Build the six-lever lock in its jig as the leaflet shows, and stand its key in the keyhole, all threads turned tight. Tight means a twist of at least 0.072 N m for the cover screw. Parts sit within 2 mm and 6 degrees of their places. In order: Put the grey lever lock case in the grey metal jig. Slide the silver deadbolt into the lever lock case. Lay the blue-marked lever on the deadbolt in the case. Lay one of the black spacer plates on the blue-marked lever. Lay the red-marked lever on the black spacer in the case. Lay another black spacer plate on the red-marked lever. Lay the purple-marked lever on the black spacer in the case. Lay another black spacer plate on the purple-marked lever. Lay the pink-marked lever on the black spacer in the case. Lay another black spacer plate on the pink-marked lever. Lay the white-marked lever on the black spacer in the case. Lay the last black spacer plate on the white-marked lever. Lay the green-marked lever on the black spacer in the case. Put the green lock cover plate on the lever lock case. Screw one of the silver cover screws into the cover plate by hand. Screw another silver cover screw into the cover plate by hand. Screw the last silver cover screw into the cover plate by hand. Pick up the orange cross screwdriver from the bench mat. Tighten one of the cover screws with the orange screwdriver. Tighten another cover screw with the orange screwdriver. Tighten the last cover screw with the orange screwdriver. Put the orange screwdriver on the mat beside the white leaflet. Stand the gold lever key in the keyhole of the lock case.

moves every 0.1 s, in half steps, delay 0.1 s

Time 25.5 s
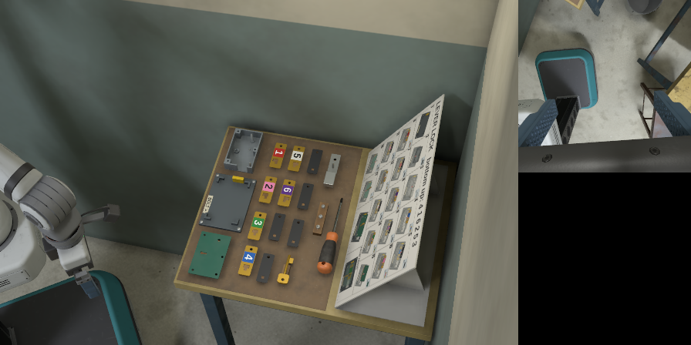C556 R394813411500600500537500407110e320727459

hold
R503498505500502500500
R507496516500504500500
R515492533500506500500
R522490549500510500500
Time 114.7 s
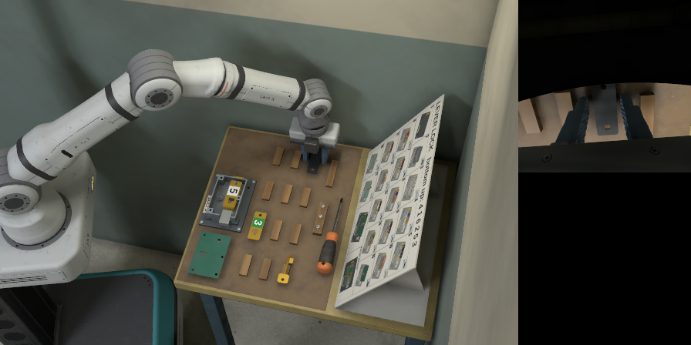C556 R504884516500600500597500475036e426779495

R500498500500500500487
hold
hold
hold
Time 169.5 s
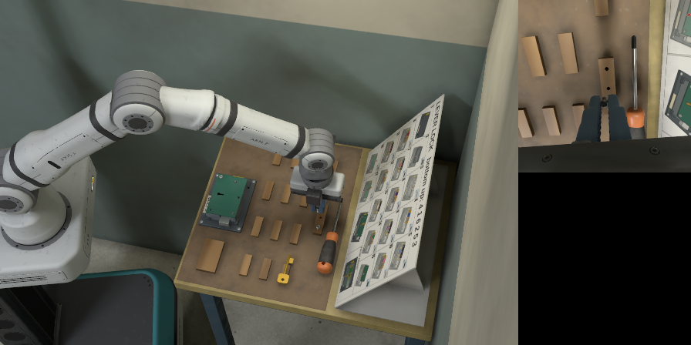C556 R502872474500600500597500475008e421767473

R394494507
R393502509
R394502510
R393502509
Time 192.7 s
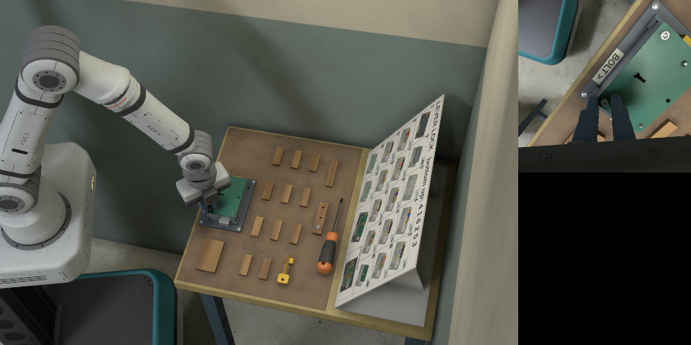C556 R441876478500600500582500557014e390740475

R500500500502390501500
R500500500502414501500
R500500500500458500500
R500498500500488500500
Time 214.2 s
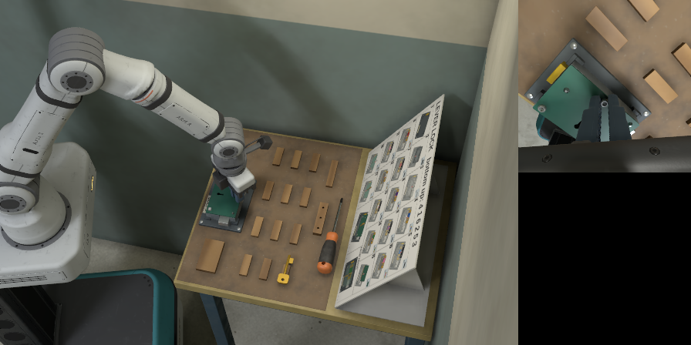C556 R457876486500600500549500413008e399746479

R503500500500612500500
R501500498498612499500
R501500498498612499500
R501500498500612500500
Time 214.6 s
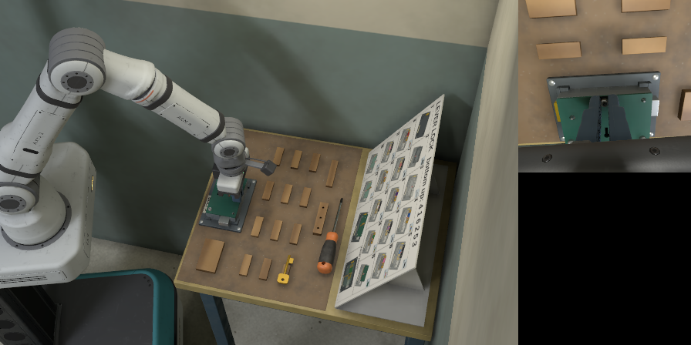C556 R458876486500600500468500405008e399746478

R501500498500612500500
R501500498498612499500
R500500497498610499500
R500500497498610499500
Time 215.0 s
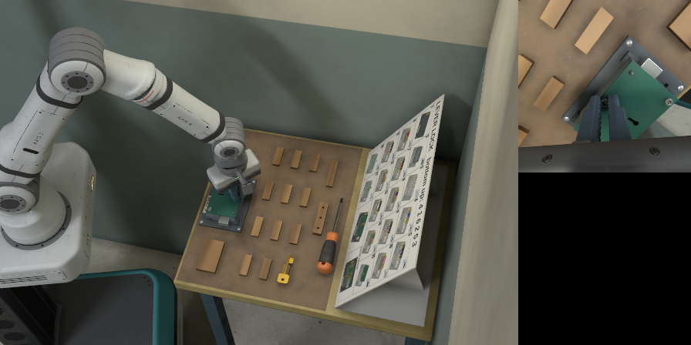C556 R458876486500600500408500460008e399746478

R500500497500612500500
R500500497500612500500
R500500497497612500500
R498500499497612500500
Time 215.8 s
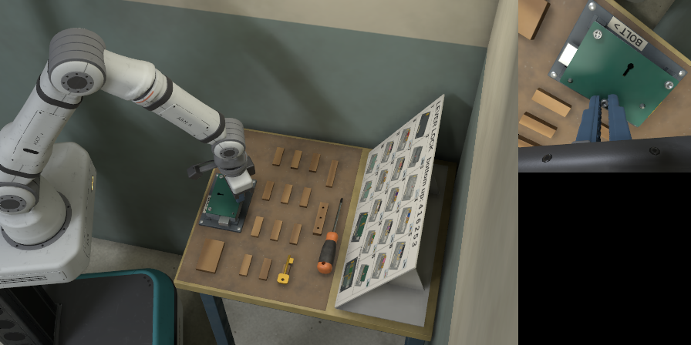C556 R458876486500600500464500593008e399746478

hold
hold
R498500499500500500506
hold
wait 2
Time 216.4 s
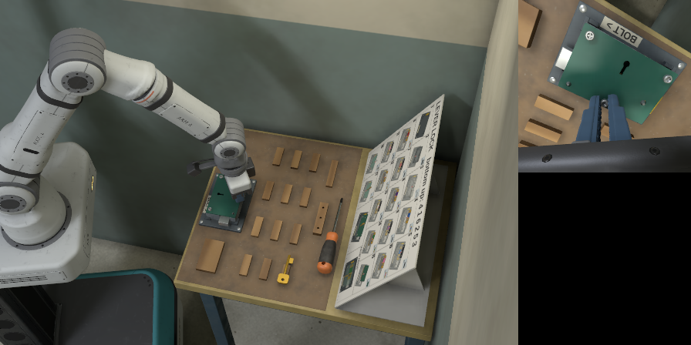C556 R458876486500600500468500595009e399746478

R500500500500492500500
R500500500500454500500
R500498500500412500500
R500498500500392500500
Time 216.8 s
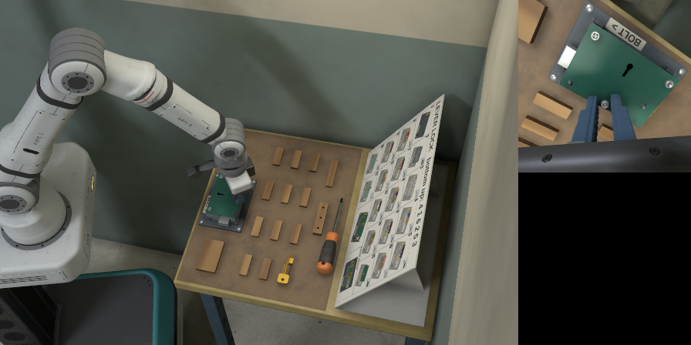C556 R458876486500600500455500589014e399746478

R500498500501388498500
R500500500501388498500
R500500500500390500500
R499500502500390500500
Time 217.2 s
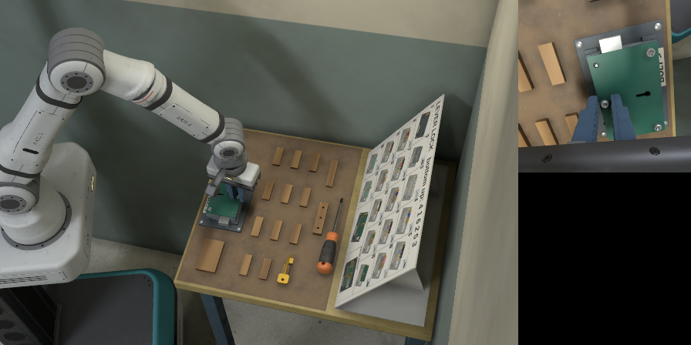C556 R458876486500600500404500527014e399746478

R500500500500388500500
R500498500500388500500
R500498500502388501500
R500500500502388501500
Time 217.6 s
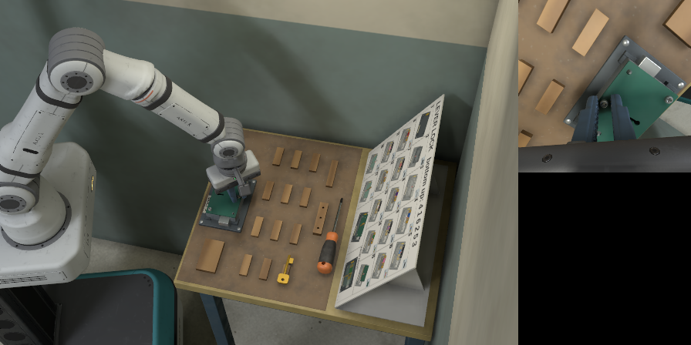C556 R458876486500600500415500447014e399746478

R498500499500388500500
R500500500500388500500
R500500500500390500500
R500500500500390500500
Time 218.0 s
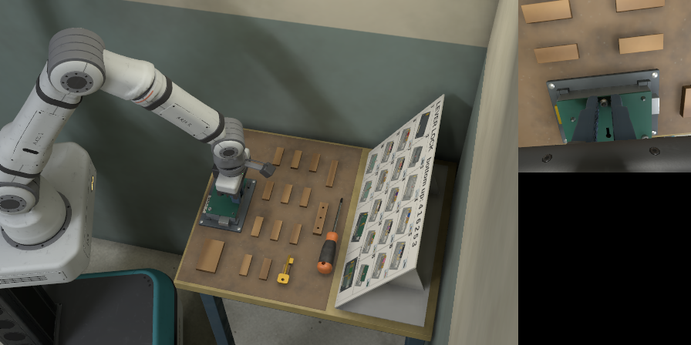C556 R458876486500600500483500401014e399746478

R500498500500388500500
R500498500500388500500
R500500500500388500500
R500500500500388500500
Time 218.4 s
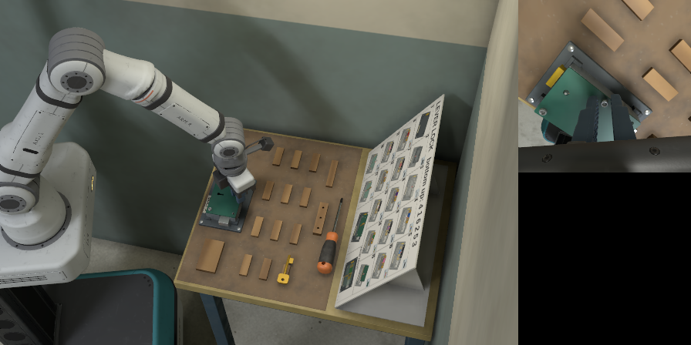C556 R458876486500600500561500421014e399746478

R500500500500390500500
R500500500502390501500
R500500500502388501500
R498500499500388500500
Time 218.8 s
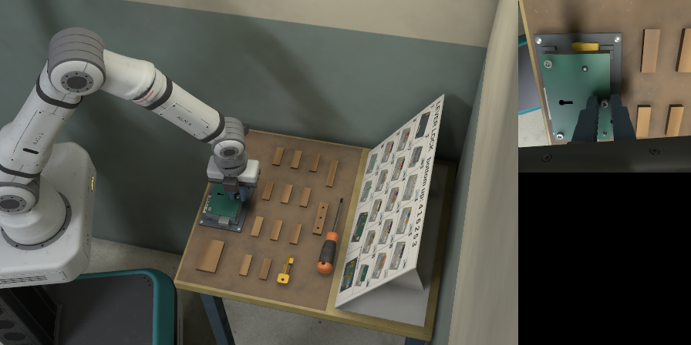C556 R458876486500600500600500492014e399746478

R498500499501388498500
R499498502501388498500
R500498500500390500500
R500500500500390500500
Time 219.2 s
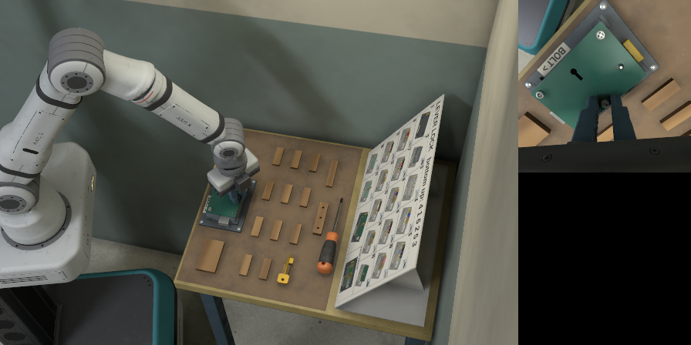C556 R458876486500600500572500569014e399746478

R500500500500396500500
R500500500500434500500
R500500500500476500500
R500500500
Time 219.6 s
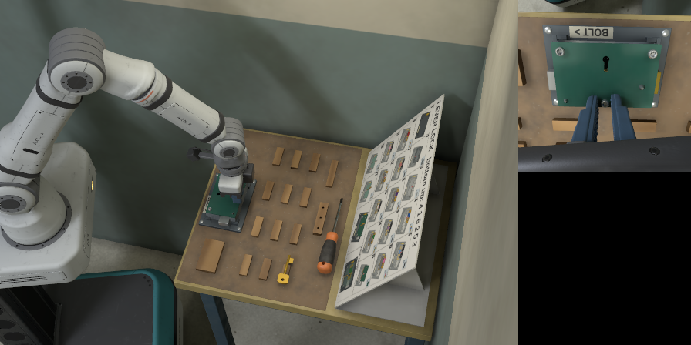C556 R458876486500600500511500599014e399746478

R500500500500500500493
hold
hold
hold
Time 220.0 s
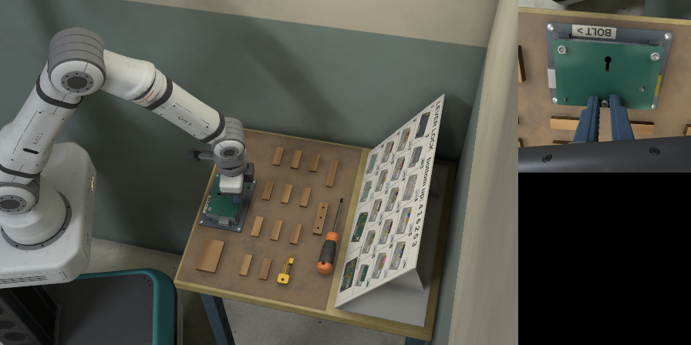C556 R458876486500600500509500600009e399746479

R500498500500508500500
R500498500500548500497
R500498500500590500500
R500498500500608500500
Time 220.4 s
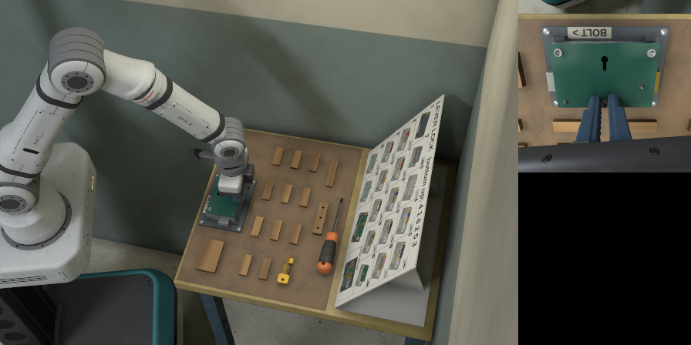C556 R458876486500600500524500597008e399746478

R500498500500610500500
R500498500498610499500
R498498499498612499500
R498498499500612500500
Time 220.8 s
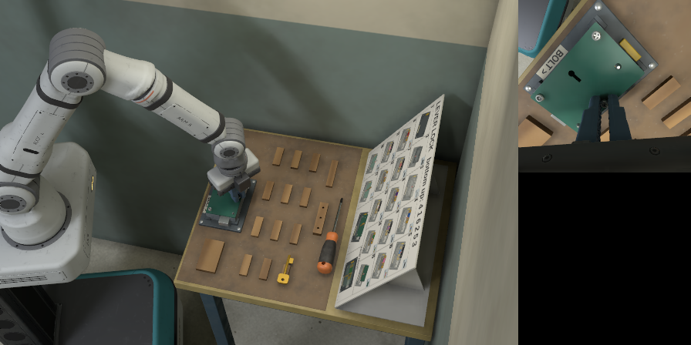C556 R458876486500600500587500549008e399746478

R498498499500612500500
R498498499500612500500
R498498499500612500500
R498498499499610502500
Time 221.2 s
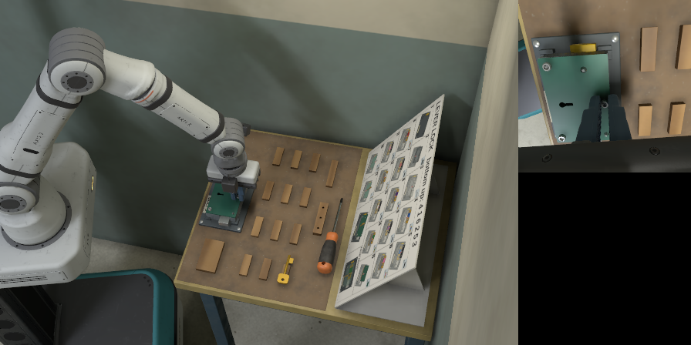C556 R458876486500600500595500468008e399746478

R498498499499610502500
R498498499500612500500
R498498499500612500500
R498498499500612500500
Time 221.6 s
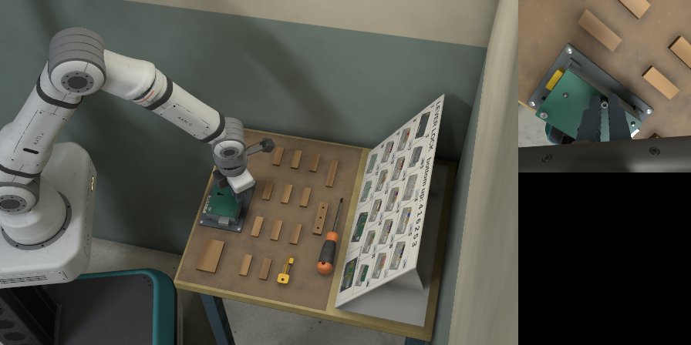C556 R458876486500600500540500408008e399746478

R498498499499612502500
R498498499499612502500
R498498499500610500500
R498498499498610499500
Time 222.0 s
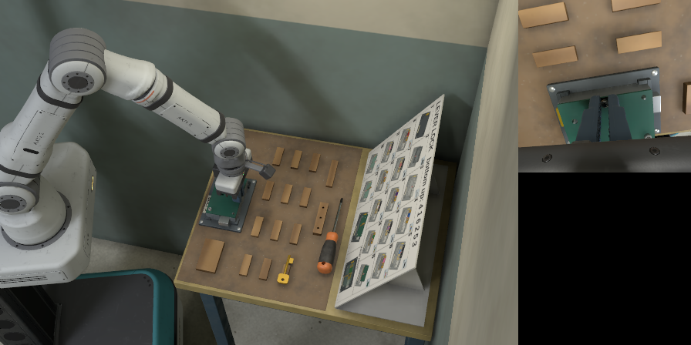C556 R458876486500600500458500409008e399746478

R498498499500612500500
R498498499500612500500
R498498499500612500500
R500498500499612502500
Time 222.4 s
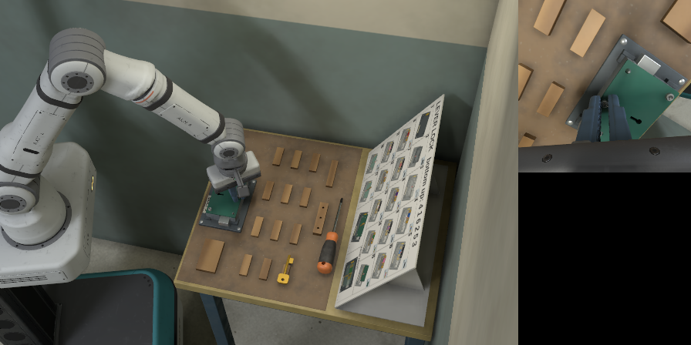C556 R458876486500600500405500470008e399746478

R500498500499612502500
R500498500498610499500
R500498500498610499500
R500498500500612500500
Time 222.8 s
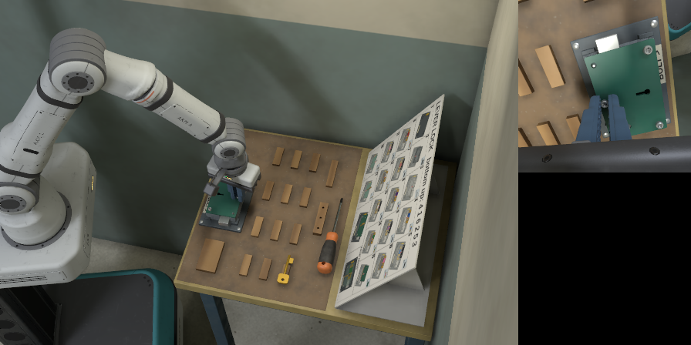C556 R458876486500600500414500551008e399746478

R500500500500604500500
R500498500500566500500
hold
hold
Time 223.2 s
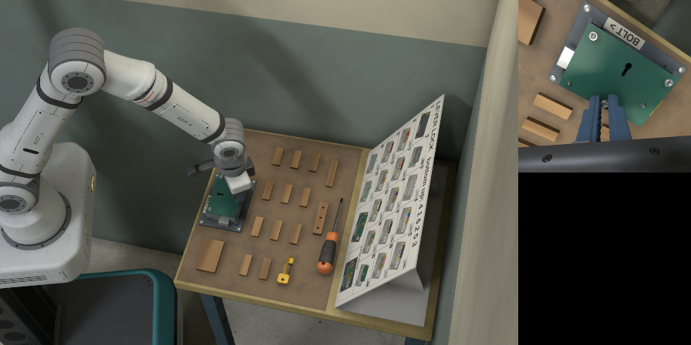C556 R458876486500600500466500594008e399746478

hold
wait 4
R500496500500500500506
hold
hold
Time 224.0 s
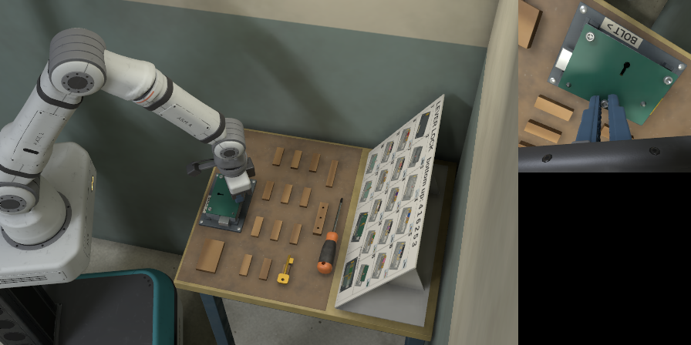C556 R458876486500600500468500595008e399746478

hold
R498500499500476500500
R498502499500432500500
R500500500500400500500
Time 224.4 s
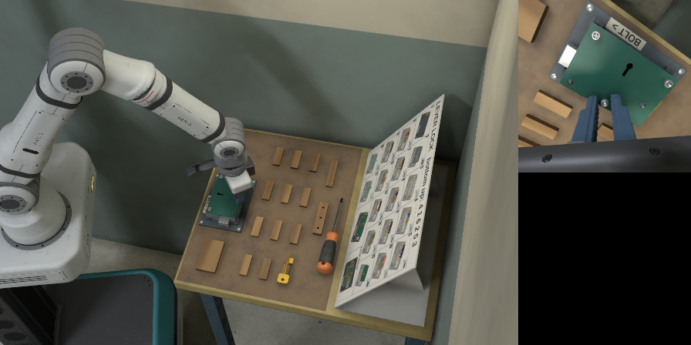C556 R458876486500600500455500589014e399746478

R499500502500390500500
R500500500500388500500
R500498500500388500500
R500498500502388501500
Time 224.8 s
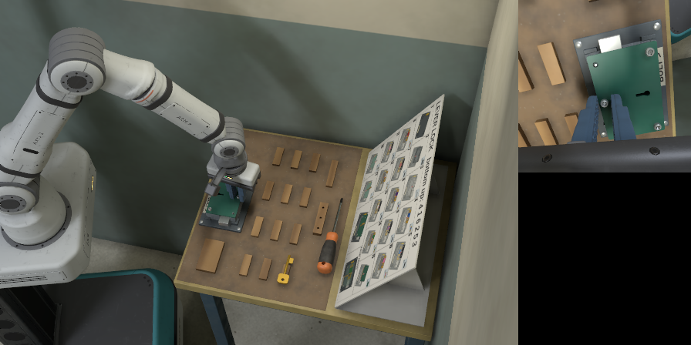C556 R458876486500600500404500527014e399746479

R498500499502388501500
R498500499500388500500
R500500500500390500500
R500498500500390500500
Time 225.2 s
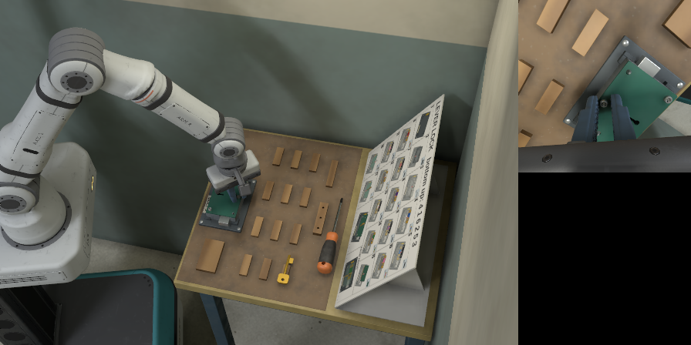C556 R458876486500600500415500447014e399745478

R500500500502388501500
R500500500502388501500
R500500500500388500500
R500498500500388500500
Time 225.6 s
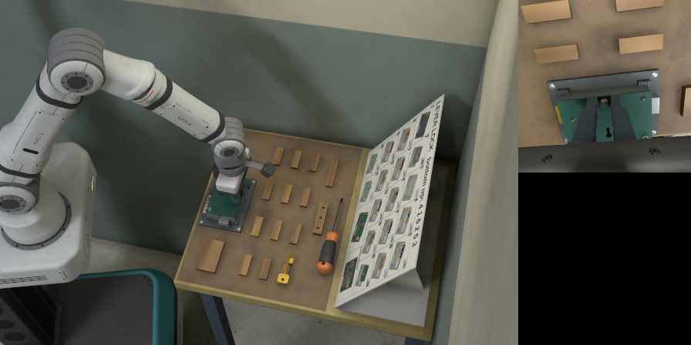C556 R458876486500600500483500402014e399746478

R500498500500388500500
R500500500502390501500
R500500500502390501500
R500500500500388500500
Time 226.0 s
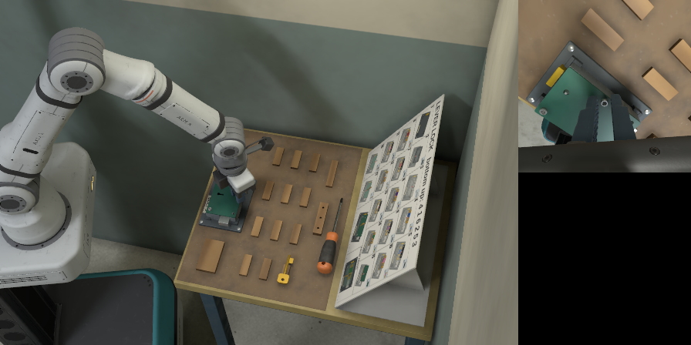C556 R458876486500600500561500421014e399746478

R500500500501388498500
R499500502501388498500
R498500499500388500500
R500498500500388500500
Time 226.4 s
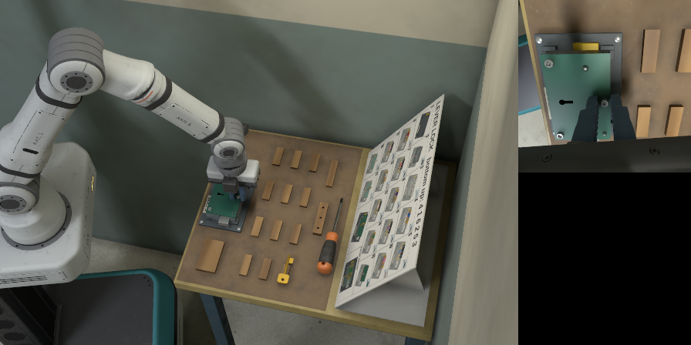C556 R458876486500600500600500493014e399745478

R500498500500390500500
R500500500500390500500
R500500500500388500500
R500500500500388500500
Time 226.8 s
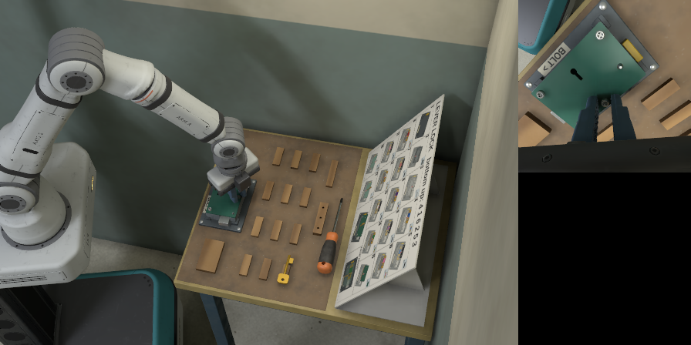C556 R458876486500600500572500569014e399745478

R500500500502388501500
R500500500502414501500
R500500500500458500500
hold
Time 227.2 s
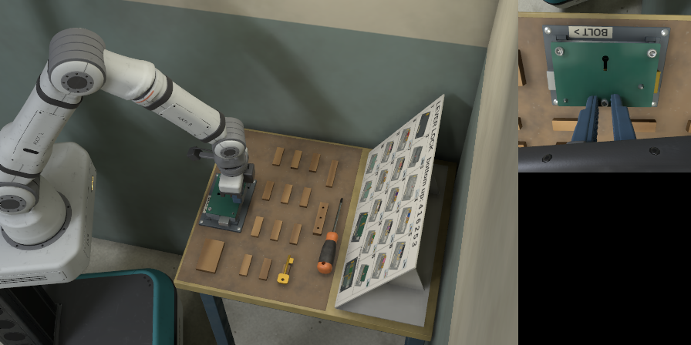C556 R458876486500600500511500599014e399746478

hold
R500498500500502500493
hold
hold
hold
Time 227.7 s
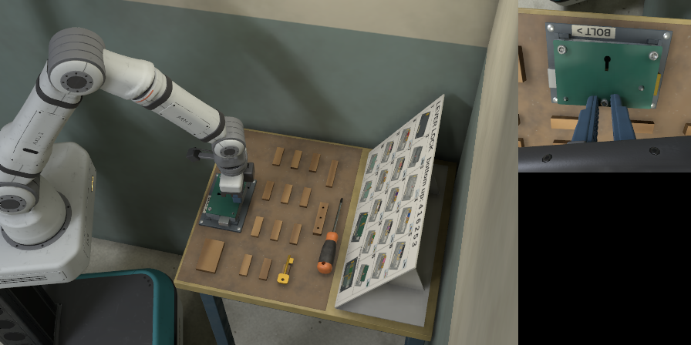C556 R458875486500600500510500599009e399746478

hold
hold
R500500500500524500497
R500500500500568500500
R500500500500600500500
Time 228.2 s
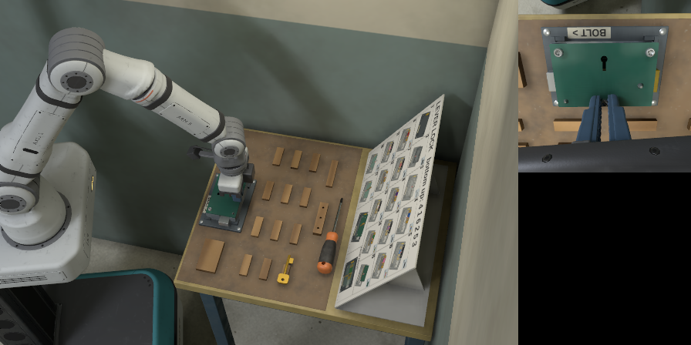C556 R458875486500600500524500597008e399746478

R500500500500610500500
R500500500498612499500
R498500499498612499500
R498500499500612500500
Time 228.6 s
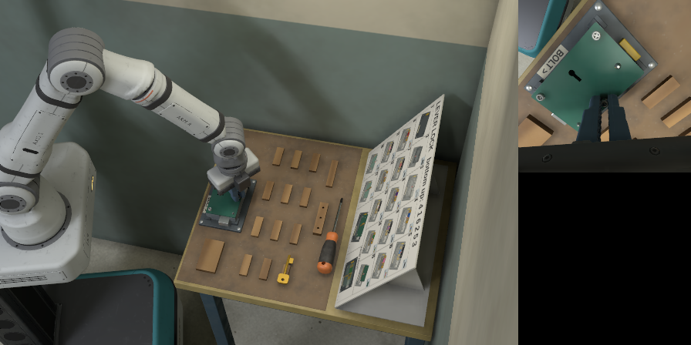C556 R458875486500600500587500549008e399745478

R498500499500612500500
R498500499499612502500
R498500499499610502500
R498500499500610500500
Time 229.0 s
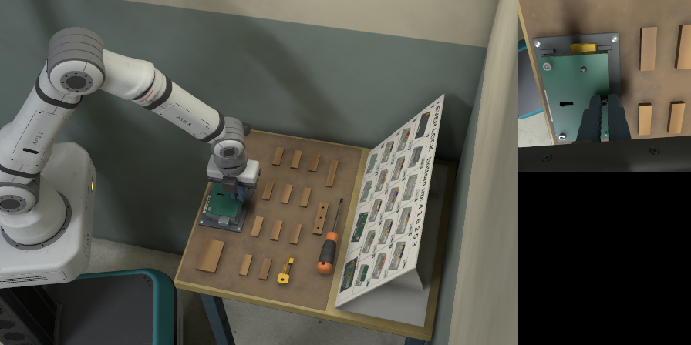C556 R458876486500600500595500468008e399745478

R498500499500612500500
R498500499499612502500
R498500499499612502500
R498500499500612500500
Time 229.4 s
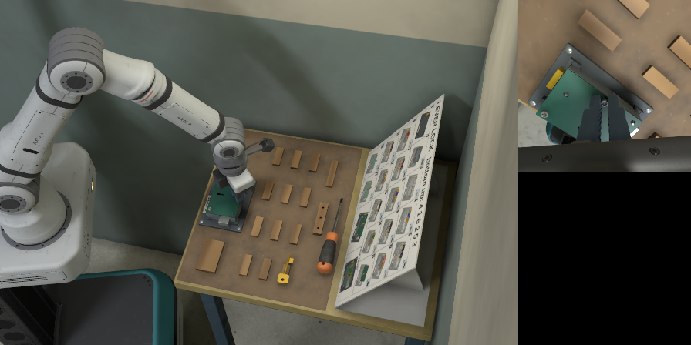C556 R458876486500600500540500408008e399745478

R498500499500612500500
R498500499499610502500
R498500499499610502500
R498500499498612499500
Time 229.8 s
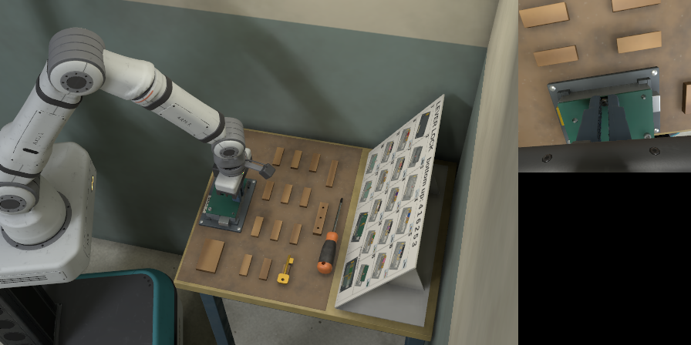C556 R458876486500600500459500409008e399745478

R498500499498612499500
R498500499500612500500
R498500499500612500500
R500500500499612502500
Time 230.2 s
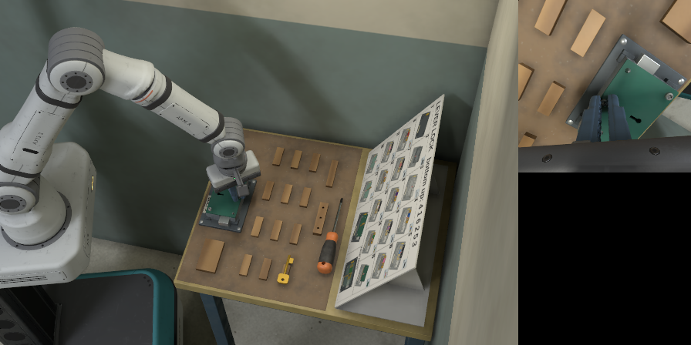C556 R458876486500600500405500470008e399745478

R500500500499610502500
R500500500500610500500
R500500500500612500500
R500500500500612500500
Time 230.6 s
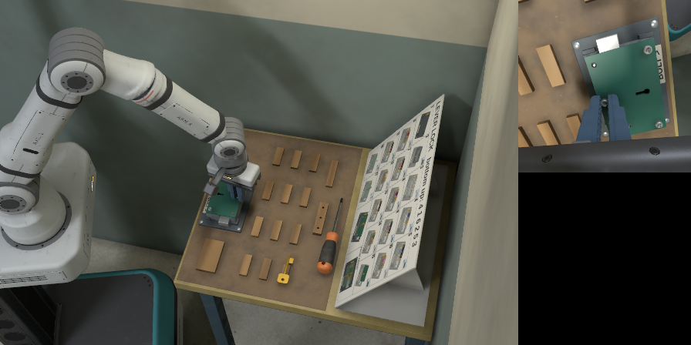C556 R458876486500600500414500551008e399746478

R500500500498612499500
R500500500498586499500
R500500500500542500500
hold
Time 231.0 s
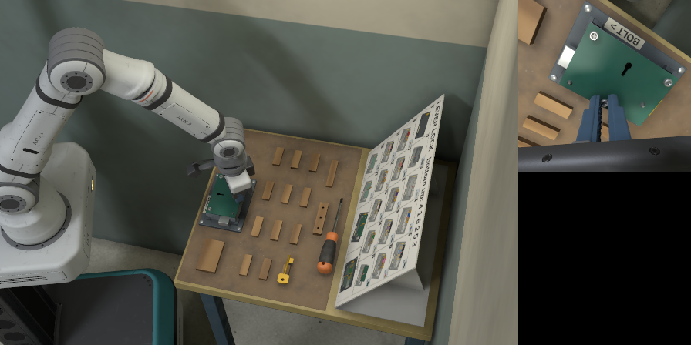C556 R458876486500600500466500594008e399746478

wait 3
R500502500
hold
hold
R500502500500500500506
hold
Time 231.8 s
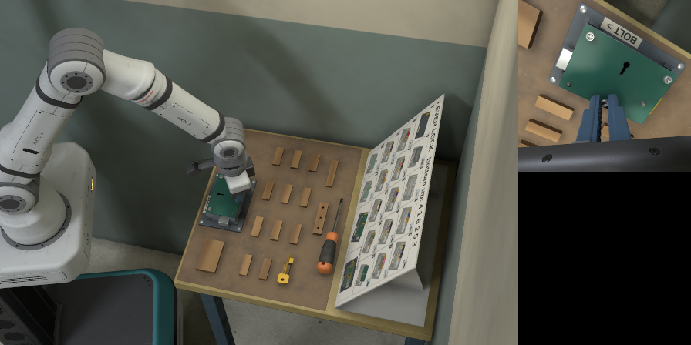C556 R458876486500600500468500595008e399746478

hold
hold
R500496500500500500531
R501488498
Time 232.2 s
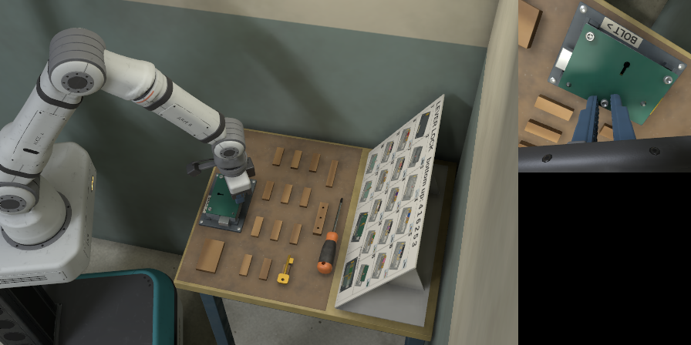C556 R458876486500600500468500595018e399746478

R513482490500494500500
R529480477500484500500
R547486464500476500500
R566494453500470500500
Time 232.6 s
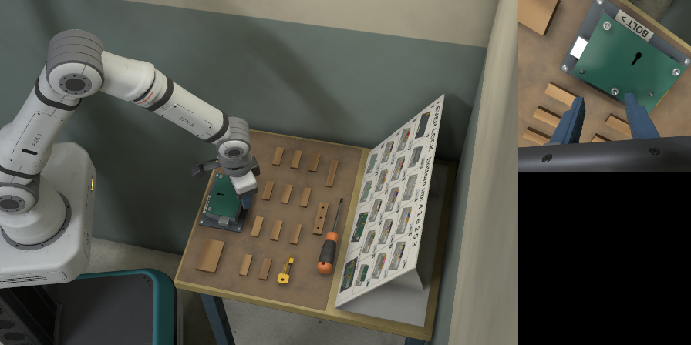C556 R462872483500600500460500592045e399745477

R574500446500464500500
R576504443500462500500
R576504443500464500500
R578504445500464500500
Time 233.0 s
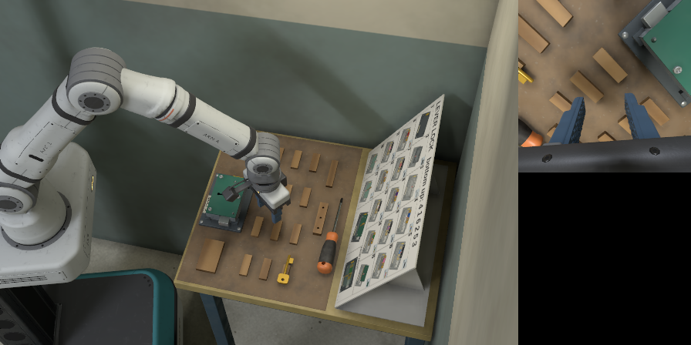C556 R478872471499600500438499578045e407752472

R578504445500464497500
R576502443500464497500
R575502445500464500500
R574502446500464500500
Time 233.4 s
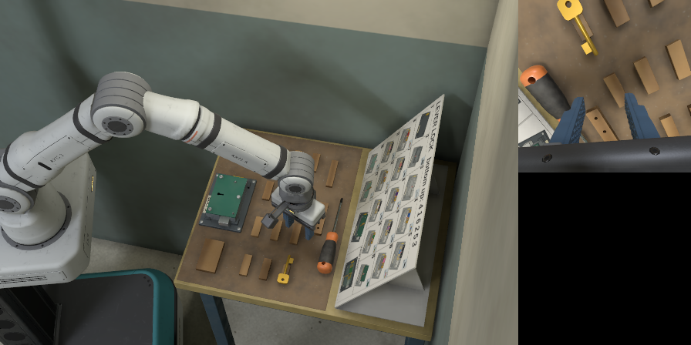C556 R495873459500600500419500558045e417762466

R563504453500464500500
R545502467498464499500
R529500480500466497500
R516498490501472498500
